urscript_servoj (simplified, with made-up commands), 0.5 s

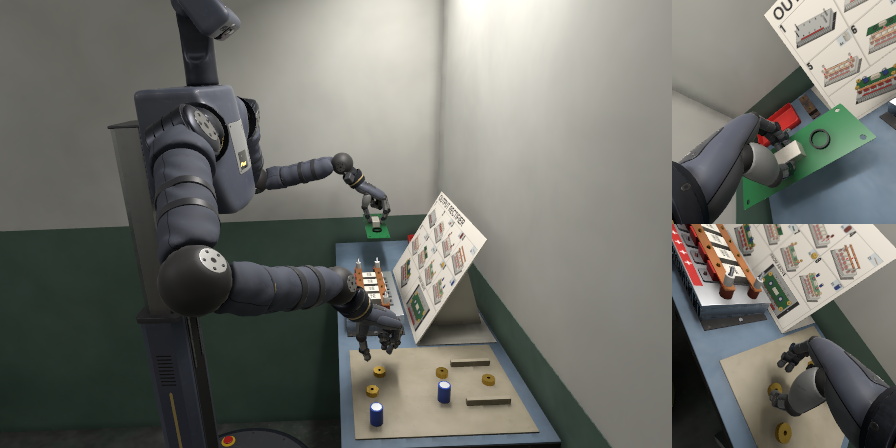R joints 30 62 -71 113 30 -35 33, 420 -212 903, 0 1 -100, 83 56 1, 37, tips 15 21 124, 24 73 125, 6 73 125, -10 40 66, -21 39 59. L joints -10 45 9 114 38 -66 13, 457 406 996, 1 1 -100, -100 -3 -1, 18, tips 15 -30 124, 24 -63 125, 6 -64 125, -10 -41 57, -22 -41 53. Torso joints 867. Base. Camera 369 -1039 1475, -3 95 -32, 100 2 -4
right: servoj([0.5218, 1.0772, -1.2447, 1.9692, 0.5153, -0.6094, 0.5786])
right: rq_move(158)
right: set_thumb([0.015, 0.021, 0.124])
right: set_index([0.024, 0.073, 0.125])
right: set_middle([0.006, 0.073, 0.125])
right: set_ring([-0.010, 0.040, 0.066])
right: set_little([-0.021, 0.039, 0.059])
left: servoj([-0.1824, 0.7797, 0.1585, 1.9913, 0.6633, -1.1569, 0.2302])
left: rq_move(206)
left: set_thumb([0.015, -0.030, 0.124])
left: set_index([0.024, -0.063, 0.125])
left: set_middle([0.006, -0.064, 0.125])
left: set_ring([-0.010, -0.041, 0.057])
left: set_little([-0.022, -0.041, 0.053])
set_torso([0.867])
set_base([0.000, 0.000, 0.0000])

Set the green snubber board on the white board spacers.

right: servoj([0.4851, 1.0839, -1.2275, 1.9310, 0.4796, -0.5786, 0.6147])
right: set_thumb([0.015, 0.022, 0.124])
right: set_little([-0.022, 0.039, 0.059])
left: servoj([-0.0789, 0.5847, -0.1462, 2.2837, 0.2979, -1.4446, 0.4946])
left: rq_move(244)
left: set_thumb([0.018, -0.054, 0.115])
left: set_index([0.022, -0.051, 0.121])
left: set_middle([0.005, -0.053, 0.120])
left: set_ring([-0.010, -0.042, 0.056])
left: set_little([-0.022, -0.041, 0.051])
